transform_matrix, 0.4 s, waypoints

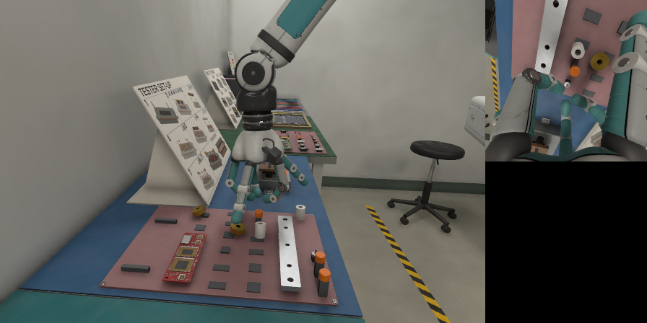R 546 181 43, -8 3 -100, 95 -30 -9, 19, tips 0 -18 133, 111 -36 131, 10 14 132, -10 14 132, -113 -37 129. Camera 358 720 322, 37 -87 -32, -92 -40 2
matrix: 0.305 0.949 -0.083 0.546 0.952 -0.303 0.033 0.181 0.006 -0.089 -0.996 0.043; gripper: 0.019; thumb: 0.000 -0.018 0.133; index: 0.111 -0.036 0.131; middle: 0.010 0.014 0.132; ring: -0.010 0.014 0.132; little: -0.113 -0.037 0.129

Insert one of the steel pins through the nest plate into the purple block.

matrix: 0.306 0.952 -0.032 0.546 0.952 -0.306 0.005 0.182 -0.005 -0.031 -0.999 0.012; index: 0.113 -0.037 0.129; middle: 0.011 0.014 0.133
